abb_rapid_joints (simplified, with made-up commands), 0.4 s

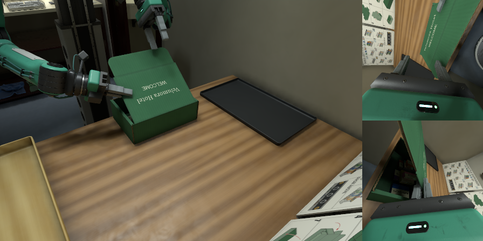R joints -4 14 -18 98 77 -54 -134, 480 -38 898, 32 88 -34, 58 10 81, 7. L joints -3 15 -37 137 -14 -94 -50, 420 116 1021, 62 -2 -78, -78 -7 -62, 70. Torso joints 822. Base. Camera 1086 -279 1279, -64 48 -61, 58 81 4
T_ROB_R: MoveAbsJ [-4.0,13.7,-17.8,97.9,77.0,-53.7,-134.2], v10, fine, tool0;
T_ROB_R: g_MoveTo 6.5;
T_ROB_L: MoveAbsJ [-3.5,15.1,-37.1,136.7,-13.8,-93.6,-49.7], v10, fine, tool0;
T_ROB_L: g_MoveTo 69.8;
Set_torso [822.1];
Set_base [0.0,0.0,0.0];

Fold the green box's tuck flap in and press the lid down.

T_ROB_R: MoveAbsJ [-4.1,13.7,-17.8,98.0,76.8,-53.6,-134.3], v10, fine, tool0;
T_ROB_R: g_MoveTo 0.0;
T_ROB_L: MoveAbsJ [0.4,4.7,-48.5,128.2,-27.1,-98.6,-47.7], v300, fine, tool0;
Set_base [0.1,0.0,0.0];
